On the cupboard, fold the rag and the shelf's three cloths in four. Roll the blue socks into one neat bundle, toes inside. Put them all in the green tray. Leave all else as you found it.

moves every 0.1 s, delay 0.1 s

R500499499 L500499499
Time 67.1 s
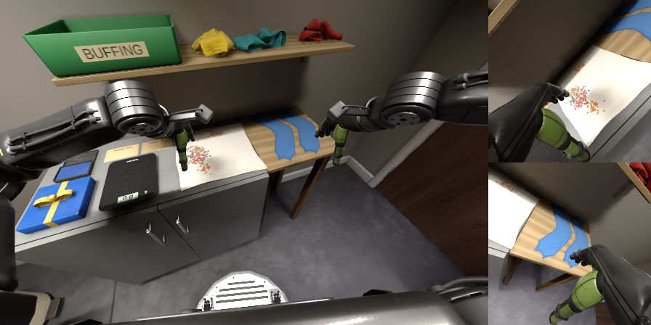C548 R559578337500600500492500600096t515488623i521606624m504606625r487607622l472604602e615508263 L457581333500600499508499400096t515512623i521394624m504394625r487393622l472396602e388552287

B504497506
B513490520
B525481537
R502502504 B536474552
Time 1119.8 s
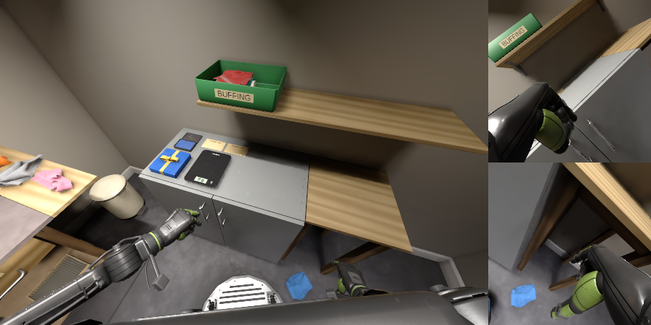C548 R585689274500600500524500597062t515494624i515599626m507543574r490540566l479539559e628581239 L456642302530587540447550431000t521456580i518453624m506457574r490460566l478462560e378593221

B483521558
B486518548
B490514536
B493510524
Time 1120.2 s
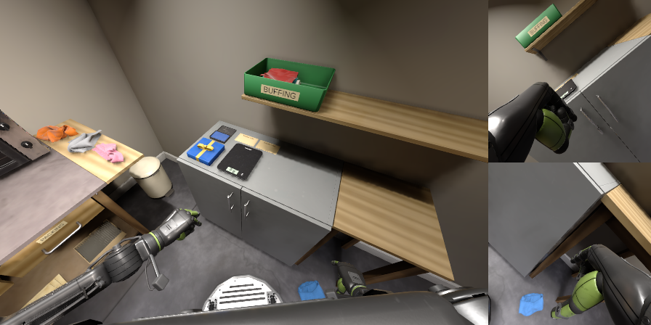C548 R589690273500600500526500597062t515494624i515599626m507543574r490540566l479539559e629583239 L460643304532586539446550433000t521456580i518453624m506457574r490460566l478462560e379594220

B497504511
hold
hold
hold
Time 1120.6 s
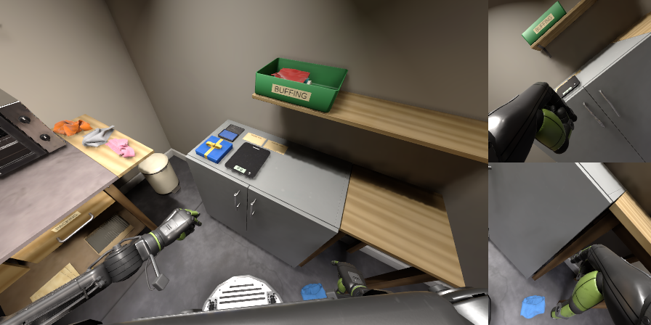C548 R590689277500600500526500597062t515494624i515599626m507543574r490540566l479539559e630582243 L462642309531587539446550433000t521456580i518453624m506457574r490460566l478462560e380593225

hold
hold
hold
R500501500 L500501500
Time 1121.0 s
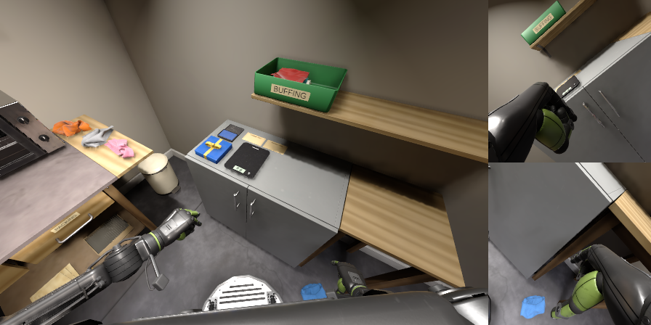C548 R589689277500600500526500597062t515494624i515599626m507543574r490540566l479539559e629582243 L461642308531587539446550433000t521456580i518453624m506457574r490460566l478462560e379593224

R500503500e500504500 L500503501e500504500
R500506501e500507500 L500507501e500507500
R499509500e500510500 L500510500e499510500
R499513500e500514500 L500512500e499513500
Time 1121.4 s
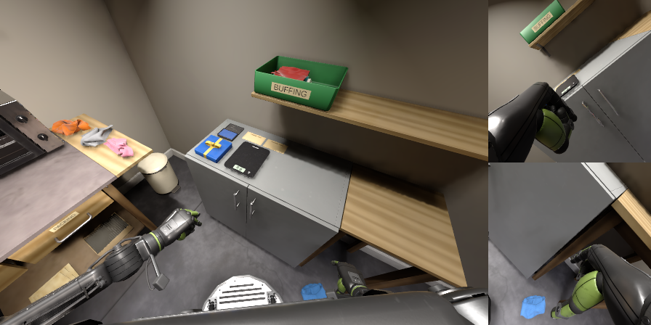C548 R589689277500600500526500597062t515494624i515599626m507543574r490540566l479539559e629582243 L461642308531587539446550432000t521456580i518453624m506457574r490460566l478462560e379594224

R499516500e500517500 L499515500e499517500
R500518500e500519500 L499518500e500519500
R500521500e500521500 L500522500e501521499
R500524501e499524499 L500525500e502523499
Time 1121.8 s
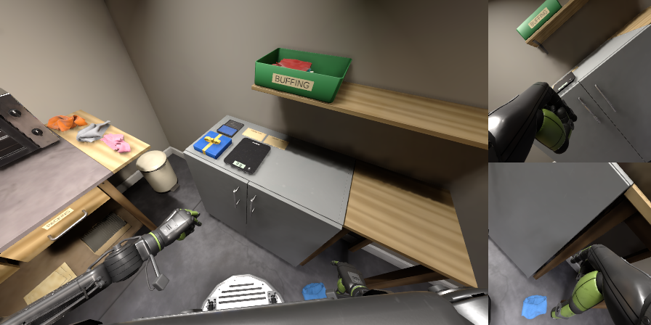C548 R589691277500600500526500597062t515494624i515599626m507543574r490540566l479539559e628582243 L460644309531587539446550433000t521456580i518453624m506457574r490460566l478462560e379594225

R500524501e499524499 L500524501e501523499
R500522500e500522500 L500522501e501522500
R499519500e500520500 L499520501e500520500
R499518501e500519500 L499519500e500519500
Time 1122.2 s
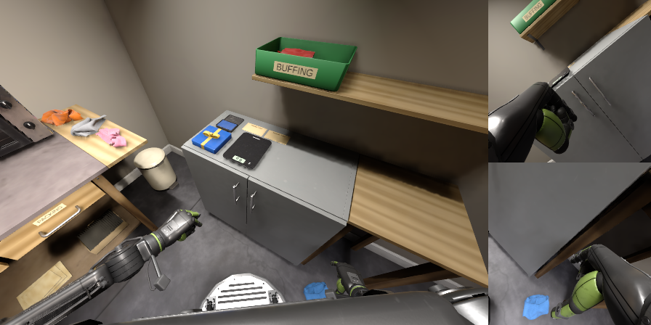C547 R592694275500600500526500596062t515494624i515599626m507543574r490540566l479539559e631585240 L463647307531587539446550433000t521456580i518453624m506457574r490460566l478462560e382597223

R500519501e500520500 L499519500e500519500
R500520500e500520500 L500520501e500520500
R500519500e500519500 L500519501e500520501
R500519501e500520500 L500519501e500520500
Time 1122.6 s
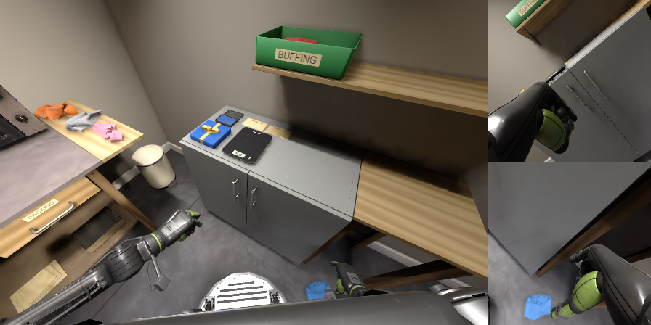C548 R591691277500600500525500597062t515494624i515599626m507543574r490540566l479539559e631582243 L462644307531587539446550432000t521456580i518453624m506457574r490460566l478462560e382593222

R500519501e500520500 L499519501e500520500
R500518500e500519501 L499519501e499519500
R500519500e500520500 L500520500e500520500
R500520501e500521500 L500520500e500521500
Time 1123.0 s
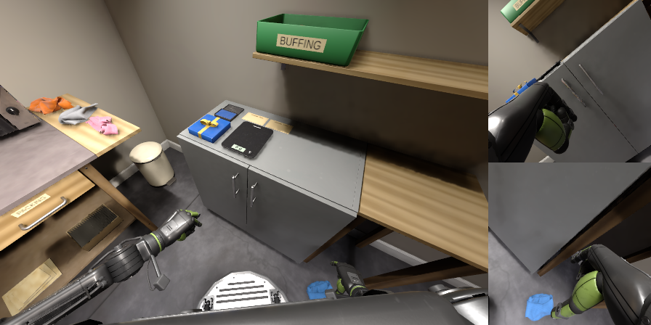C548 R588690274500600500526500596062t515494624i515599626m507543574r490540566l479539559e627581240 L459643306531587539446550433000t521456580i518453624m506457574r490460566l478462560e378593222

R499521500e500522500 L500521501e500521500
R499520501e500521500 L500520501e500520500
R500519501e500520500 L500520501e500520500
R500519501e500519500 L499519501e500520500
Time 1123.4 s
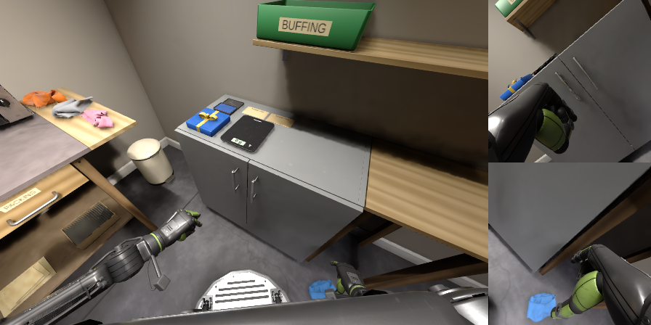C548 R588688277500600500526500597062t515494624i515599626m507543574r490540566l479539559e628580243 L460641308531587539446550432000t521456580i518453624m506457574r490460566l478462560e379592224

R500518500e500519500 L499519501e500519500
R500518500e500519500 L500519500e500519500
R500520500e500521500 L500521501e500520500
R500521501e500521500 L500520501e500521500
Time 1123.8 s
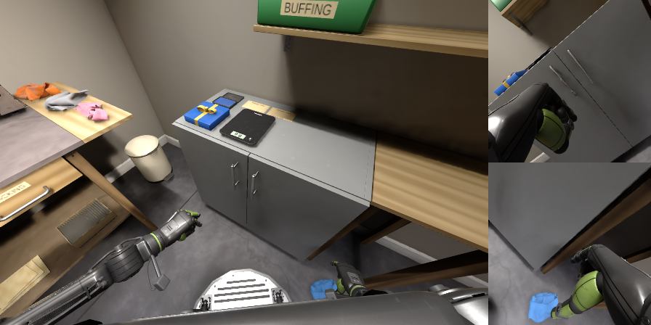C547 R588690274500600500526500596062t515494624i515599626m507543574r490540566l479539559e627581240 L460643306531587539445550433000t521456580i518453624m506457574r490460566l478462560e378593222

R499521501e500521500 L500520501e500521499
R500519501e500520500 L499520500e500520499
R500519500e500520500 L499521500e500520500
R500519500e500520500 L500520501e500520500
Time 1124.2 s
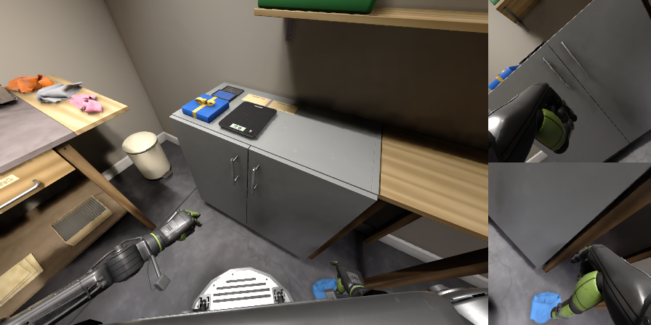C547 R590691274500600500525500597062t515494624i515599626m507543574r490540566l479539559e630582240 L461644303531587540447550432000t521456580i518453624m506457574r490460566l478462560e381594218

R499520501e500520500 L500520501e500520500
R500518501e500519500 L500518501e500519500
R500519500e500519500 L500519501e500519500
R500519500e500519500 L500519501e500519500
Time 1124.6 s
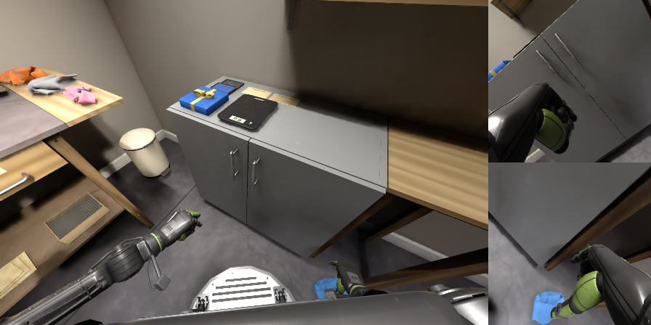C548 R587692273500600500527500596062t515494624i515599626m507543574r490540566l479539559e626583238 L459644306532587539445550433000t521456580i518453624m506457574r490460566l478462560e377594223

R499519500e500520500 L499519500e500519499
R500519500e500520500 L499520500e500520499
R500519500e500520500 L500520500e500520500
R500519501e500520500 L500520501e500520500
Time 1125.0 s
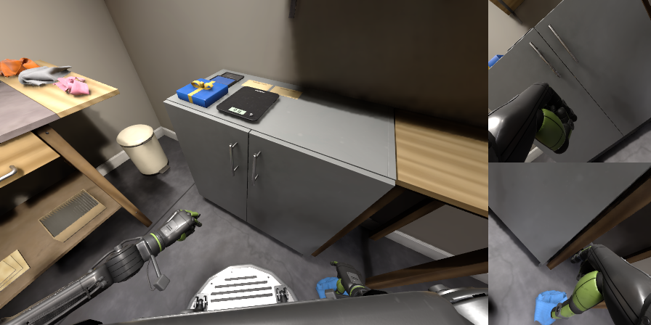C548 R586693271500600500527500596062t515494624i515599626m507543574r490540566l479539559e625584236 L458646304532587539445550433000t521456580i518453624m506457574r490460566l478462560e376595220

R500519501e500520500 L500519501e500520500
R500520500e500520500 L500520501e500520500
R500519500e500519500 L500519501e500519500
R500518501e500519500 L499518500e500519499
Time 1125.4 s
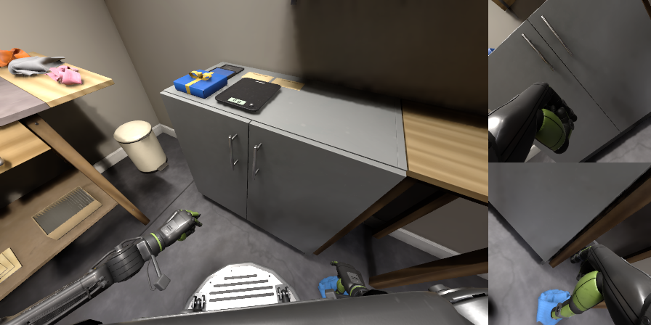C548 R590697274500600500525500597062t515494624i515599626m507543574r490540566l479539559e629588240 L461650305531587539446550432000t521456580i518453624m506457574r490460566l478462560e380599220

R500516500e501517500 L499516500e499518500
R499513500e502515501 L500513500e498516501
R499509501e501511501 L500510501e499512501
R500506501e501507500 L500507501e500507500
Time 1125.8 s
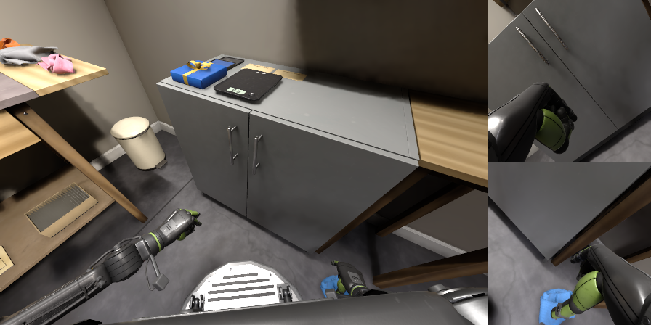C548 R590692275500600500527500596062t515494624i515599626m507543574r490540566l479539559e630584240 L462645307532587539445550433000t521456580i518453624m506457574r490460566l478462560e380595224

R501503500e500503500
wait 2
Rt500501500
Rt500504501i500498501
R500501500499499501500t500508501i500493501m500500498r500500497l500501498
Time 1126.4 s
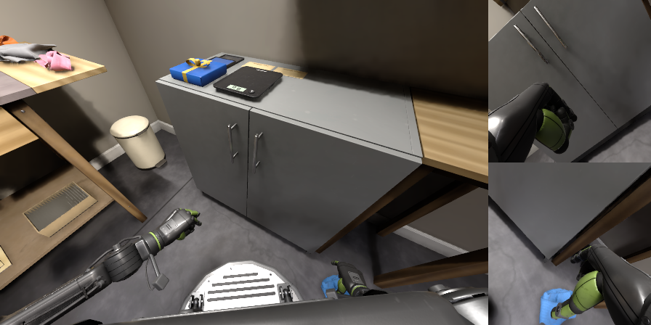C547 R588690276500600500526500597061t515494624i515599626m507543574r490540566l479539559e628582242 L459642307531587539446550433000t521456580i518453624m506457574r490460566l478462560e377594224

R501501500498497502500t500501500i500499500m499500500r500499500l500501500
R502501499497496502500t500503500i500498500m500500499r500500499l500500499
R502502499497495502500t500498499i500506498m500500502r500500502l500500501
R503502498496494503500t500500499i500506498
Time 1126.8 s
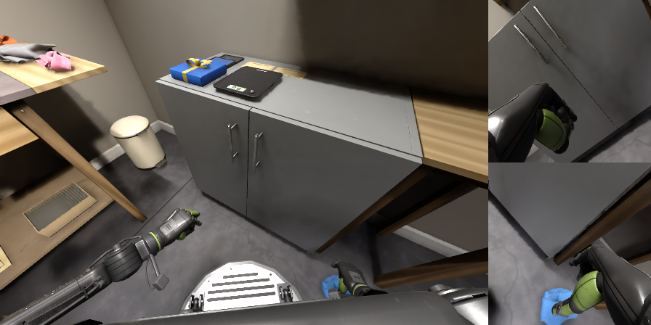C547 R588690276498600497523503597053t515499625i515591628m506543573r490540565l478539559e628581243 L459643307531587539446550433000t521456580i518453624m506457574r490460566l478462560e377594223

R504502498495492504500i500507498r500500501
R504503498495492504500t500502500i500505498
R504503498494491504500i500505498
R504503498494490505500i500503498
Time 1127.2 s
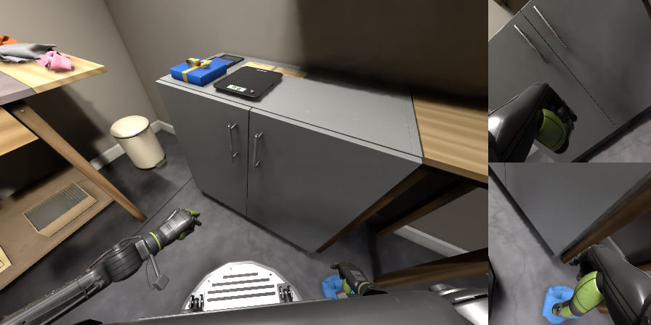C547 R589692274493599490511511599053t515499624i515593627m506543575r490540566l478539559e629578244 L459643307531587539446550433000t521456580i518453624m506457574r490460566l478462560e377594223

R504504498494490505500t500505500i500504499m500500499r500500499l501500500
R504504498494489505500t500503500i500505498r499500500
R504504498493488505500t500501500i500502499r499500500
R504504498493488505500t500504500m500500499r500500499l500500499
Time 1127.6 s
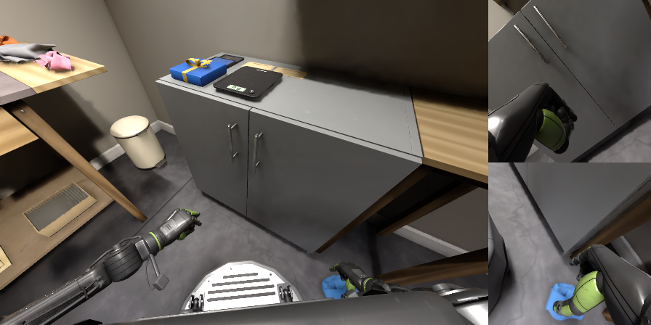C547 R591694273489597480494520598049t515503624i515593627m506543574r490540566l479539559e630575246 L459643307531587539446550433000t521456580i518453624m506457574r490460566l478462560e377594223

R504505498494488505500t500501500i500505498m500500501r501500500l500500501
R504505499494488505500t500502500i500499498
R503505498494488504500i500499498r500500501
R503504498495488504500t500502500i500497498
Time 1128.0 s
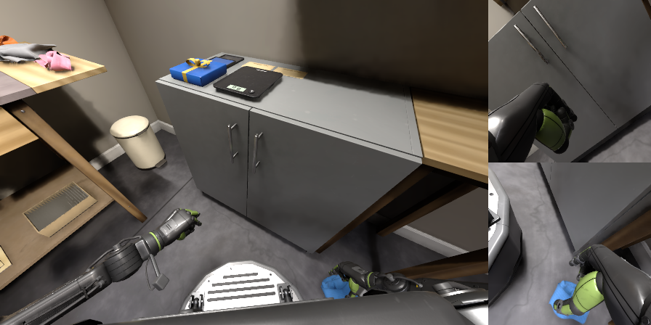C547 R593696272486594468475528592047t515505624i515592627m506543574r490540566l479539560e630575247 L459643307531587539446550433000t521456580i518453624m506457574r490460566l478462560e377594223

R502504498495487504500t500503500i500505499
R502505497495487503500t500509500i500498501m500500498r500500498l500500498
R501505499496488502500t499500500i500499500m500501500r500501500l500500499
R501505499497488502500t500502500i500493500m500500499r500500499
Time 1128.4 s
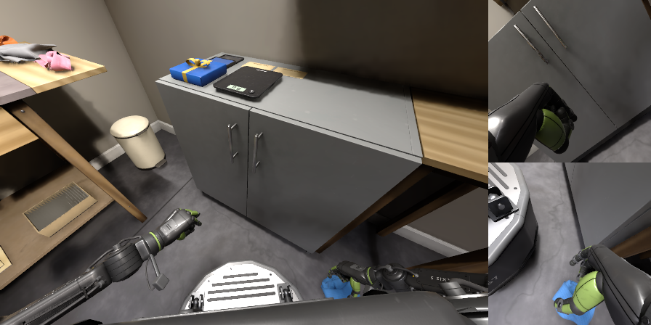C547 R593698270488590459458532585045t515508624i515592626m506543575r490540566l479539560e629578250 L459643307531587539446550433000t521456580i518453624m506457574r490460566l478462560e377594223

R501504499498488502500t500498500i500500499m500500501r500500501
R499504499499489501500t500501500i500498500
R498504498500489501500t501500500i500500499
R499504499501489501500t500505500i500495500m500500499r500500499
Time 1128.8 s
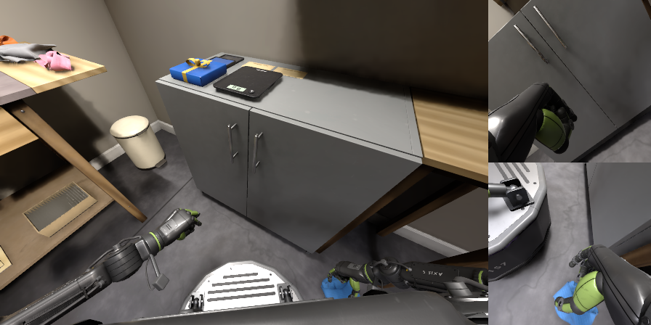C547 R594700269494588454441534573040t515510625i515588626m506543574r490540566l478539559e627581252 L459643307531587539446550433000t521456580i518453624m506457574r490460566l478462560e377594223

R498505498502488501500t500501500i500497500m500501500r499500500
R497505498503487501500t500503500i500496500m500500499r500500499
R497505498503486501500t500498500i500499500m500500501r500500501
R497505497503485501500t500499500i500499500
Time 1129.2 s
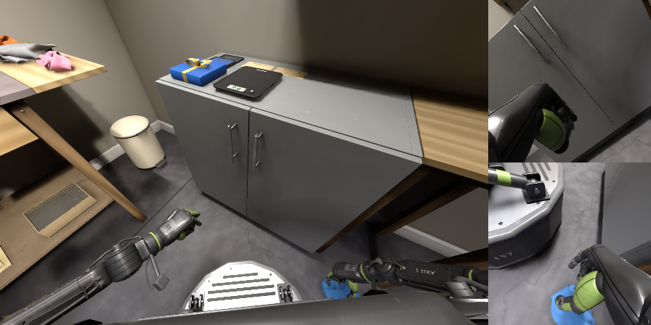C547 R593703268501590456427531561036t515512625i515583625m506544574r490540566l478539559e626584253 L459643307531587539446550433000t521456580i518453624m506457574r490460566l478462560e377594223

R496506497504485501500
R497506497505485501500i500499500
R497505497505485502500t500505500i500495500m500500498r500500499
R496505496505484502500t500499500i500499500m500500499r500500499
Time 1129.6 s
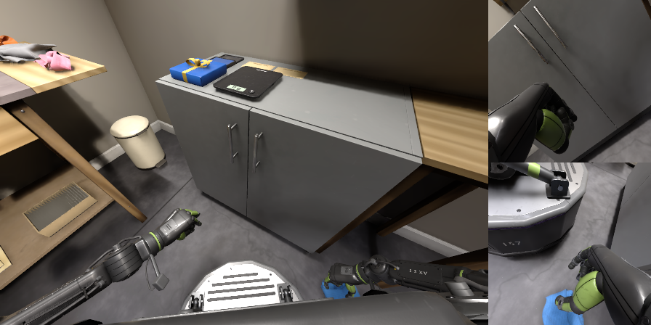C547 R592706267510592463415527545036t515512625i515582625m506544575r490540566l478539559e625586253 L459643307531587539446550433000t521456580i518453624m506457574r490460566l478462560e377594223

R496506496506484502500t500505500i500495500m500500499
R497506496506484502500t500499500i500501500m500500501
R496506496506485502500r500500501
R496506496506485502500t500499500i500502500
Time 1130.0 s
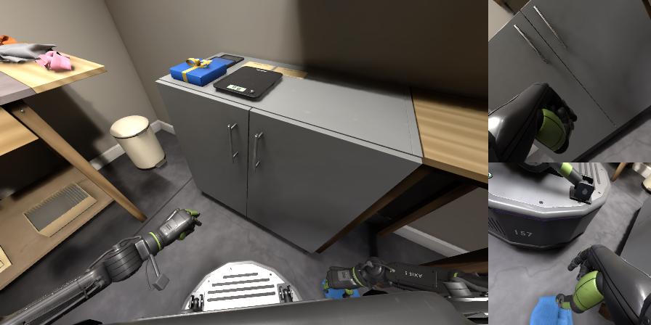C547 R591708266514595472406522527031t515515625i515578625m506544574r490540566l478539559e624589252 L459643307531587539446550433000t521456580i518453624m506457574r490460566l478462560e377594223

R497506496505485502500
R497505496505486502500t500502500i500499500
R497505496505487502500t500501500
R498505497505487502500t500501500
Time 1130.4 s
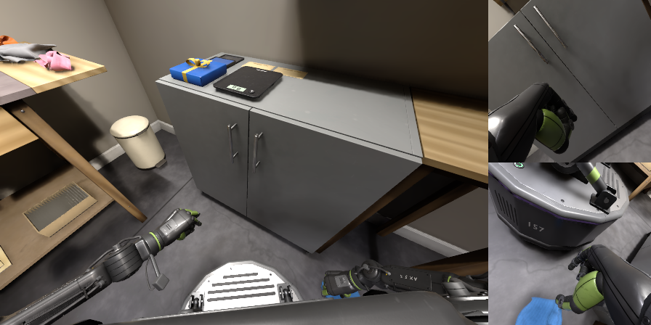C547 R589711265517598486402517504033t515514625i515580625m506544574r490540566l478539559e622592251 L459643307531587539446550433000t521456580i518453624m506457574r490460566l478462560e377594223

R498504497505488502500
R497504497505489502500t500501500i500499500
R497504497504490502500t500506499i500494499m500500499r500500499
R498503498503492501500t500501500i499500500m499500500
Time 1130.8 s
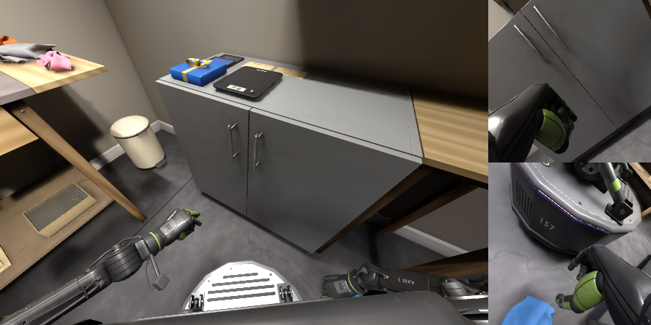C547 R589713264516599495402515489032t515514625i515579625m506544574r490540566l478539559e621594250 L459643307531587539446550433000t521456580i518453624m506457574r490460566l478462560e377594223

R499502498503493501500t500505500i500496500m500500499
R499502498502494501500t500499500i500501500m500500501
R500501499501496501500
hold
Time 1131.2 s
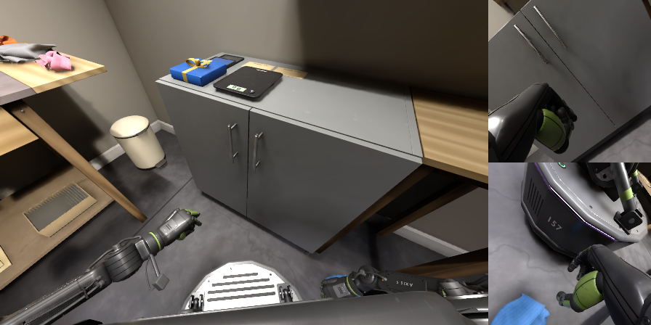C547 R588715263514599502404514476025t515519624i515575625m506544574r490540566l478539559e621595250 L459643307531587539446550433000t521456580i518453624m506457574r490460566l478462560e377594223

R499500500
R499500500501500500500m500500499
hold
hold
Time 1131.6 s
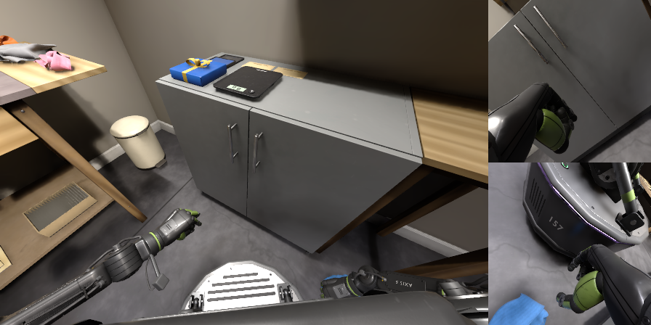C547 R587716263513599504404514475028t515517624i515577625m506544575r490540566l478539559e621595249 L459643307531587539446550433000t521456580i518453624m506457574r490460566l478462560e377594223

B500499500
B502490500
B506476500
B509464501
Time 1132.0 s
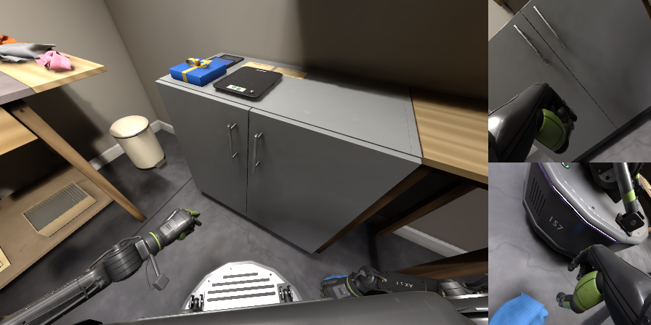C547 R589715263514599504404514475028t515517624i515577625m506544574r490540566l478539559e622595250 L460643307532586539446550433000t521456580i518453624m506457574r490460566l478462560e379594224

B510461501
B508467500
B505481500
hold
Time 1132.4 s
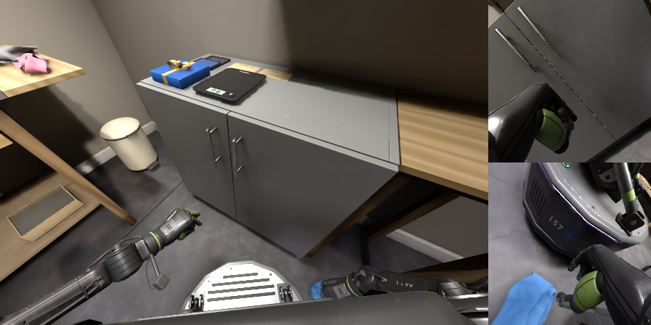C548 R589718257513599504404514475028t515517624i515577625m506544574r490540566l478539559e622597243 L461645302531587539445550433000t521456580i518453624m506457574r490460566l478462560e378596218

hold
hold
hold
hold
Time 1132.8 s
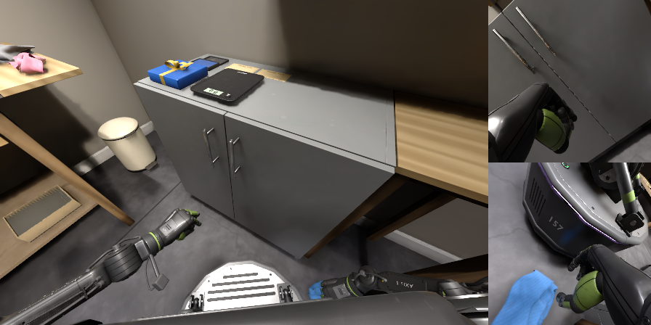C547 R590714258514599504404514475028t515517624i515577625m506544574r490540566l478539559e624594244 L462642303532587539445550433000t521456580i518453624m506457574r490460566l478462560e380593220

hold
hold
R500502500 L500502501
R500509500e500509500 L500509501e500509500
R500517500e500517500 L500518500e500518499
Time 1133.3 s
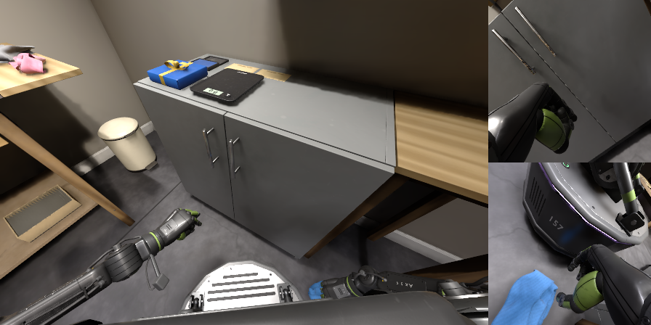C547 R590715258513599504404514475028t515517624i515577625m506544574r490540566l478539559e623594244 L462642303532587539445550433000t521456580i518453624m506457574r490460566l478462560e380593220

R500522500e499523500 L500523500e501522499
R500523501e498523499 L499523501e501522499
R500522501e499522500 L499522501e501521499
R500519500e500520500 L500520500e500520499
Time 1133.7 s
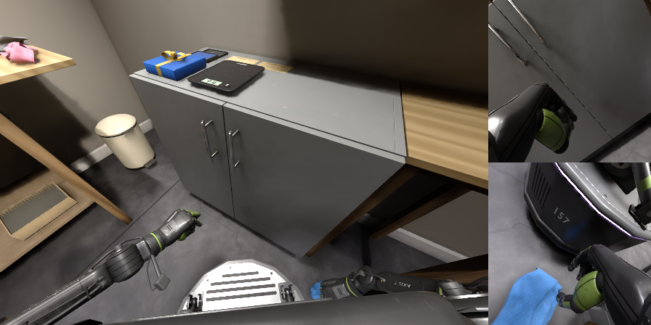C548 R586715260513599504404514476028t515517624i515577625m506544574r490540566l478539559e618596246 L458642306532587539445550433000t521456580i518453624m506457574r490460566l478462560e376594223

R500515500e502515500 L500515500e499517500
R500508500e504509500 L500508500e497512501
hold
hold
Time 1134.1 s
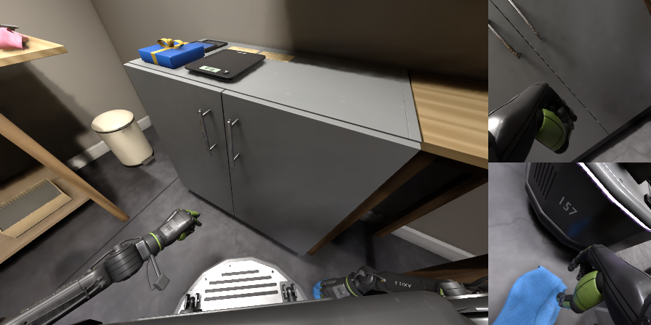C548 R587716259513599504404514475028t515517624i515577625m506544574r490540566l478539559e620595246 L459643304531587539446550433000t521456580i518453624m506457574r490460566l478462560e377594220

hold
hold
R499502500
R499505499t500501500
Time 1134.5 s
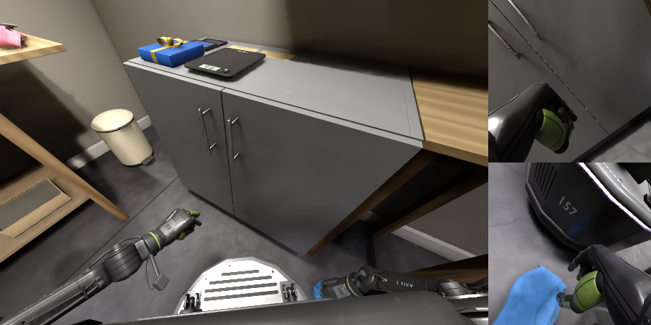C548 R590720259513599504404514475028t515517624i515577625m506544574r490540566l478539559e623600246 L462647304531587539446550433000t521456580i518453624m506457574r490460566l478462560e380599220

R499508499t500505500i500496500m500500499
R499511499t500501500i500501500m500500501
R498514499499500501500i500500501m500500501
R497515498
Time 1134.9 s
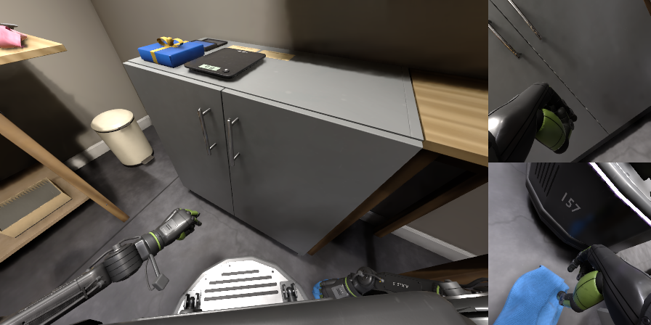C548 R590723259513599504404514475025t515520624i515575625m506543574r490540566l478539559e621603245 L462647304531587539446550433000t521456580i518453624m506457574r490460566l478462560e380599220

R497516498i500499500
R497516499500499500500
R498514499
R499513500
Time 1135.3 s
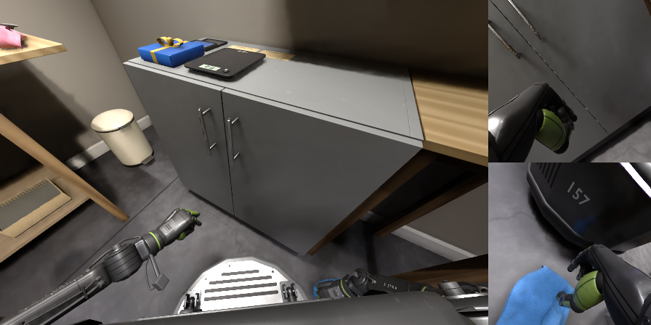C548 R589731258512599503404512474026t515518624i515576625m506543575r490540566l478539559e616610245 L462647304531587539446550433000t521456580i518453624m506457574r490460566l478462560e380599220

R499512500
R499511500
R500510500500500500500
R500510500
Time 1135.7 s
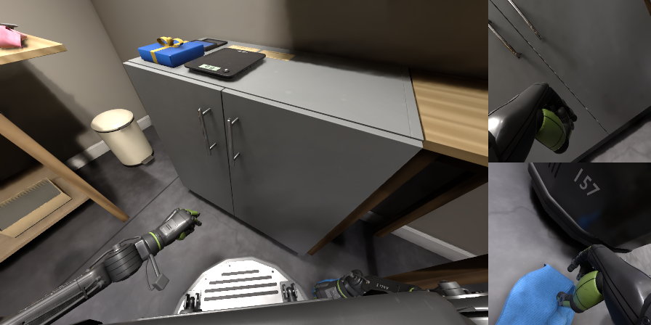C548 R588736258512599503404513474026t515518624i515576625m506544575r490540566l478539559e611615244 L462647304531587539446550433000t521456580i518453624m506457574r490460566l478462560e380599220

R499509500
R499508500
R500506501
R500504501
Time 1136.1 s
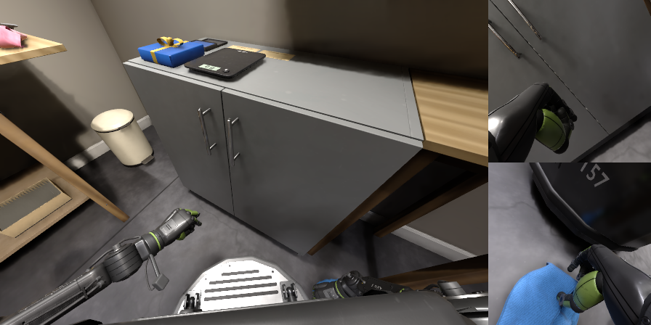C548 R588741258512599503404512474026t515518624i515576625m506544575r490540566l478539559e606619245 L462647304531587539446550433000t521456580i518453624m506457574r490460566l478462560e380599220

hold
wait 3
R500500500
hold
R499501500
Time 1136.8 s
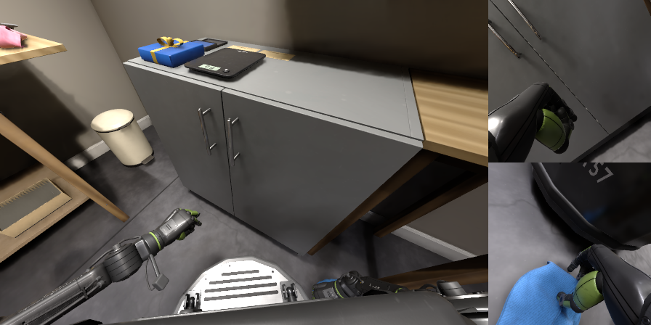C548 R588742258512599503404513474026t515518624i515576625m506544575r490540566l478539559e605620245 L462647304531587539446550433000t521456580i518453624m506457574r490460566l478462560e380599220

hold
R500501500
hold
R500501500
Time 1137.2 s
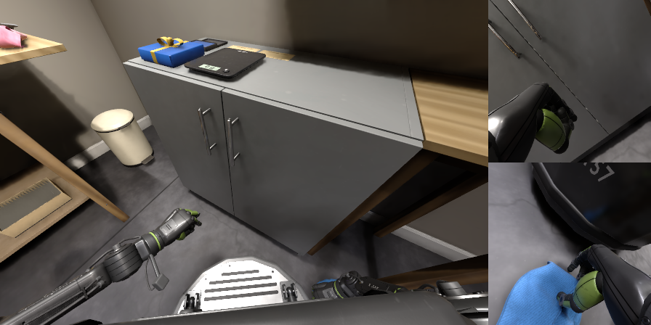C548 R588742258512599503404513474026t515518624i515576625m506544575r490540566l478539559e604621245 L462647304531587539446550433000t521456580i518453624m506457574r490460566l478462560e380599220

R500501500
R500501500
R500501500
R500501500
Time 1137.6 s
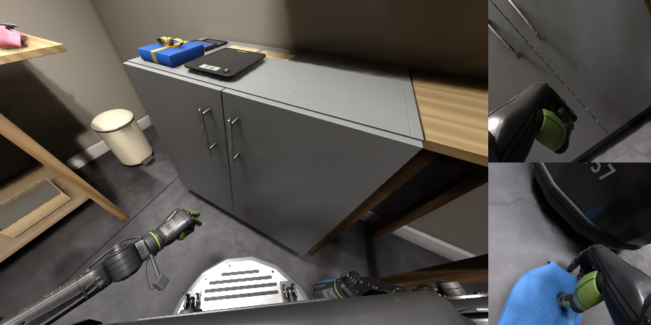C548 R588743258512599503404513474026t515518624i515576625m506544575r490540566l478539559e603621245 L462647304531587539446550433000t521456580i518453624m506457574r490460566l478462560e380599220

R500501500
R500501500
R500501500
R500501500
